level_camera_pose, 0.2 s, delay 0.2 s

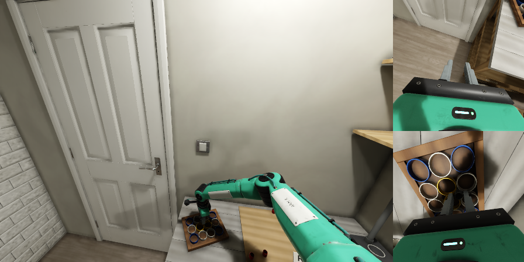R 38 794 596, 1 100 0, -25 1 97, 25. L -328 741 175, -1 73 68, 100 1 1, 30. Base. Camera 1604, 0 35 94, 100 0 0
R509699399501600500475501597025 L418685294499573568600501501030 B500500500

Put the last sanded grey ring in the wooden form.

R515687390501600500468501595031
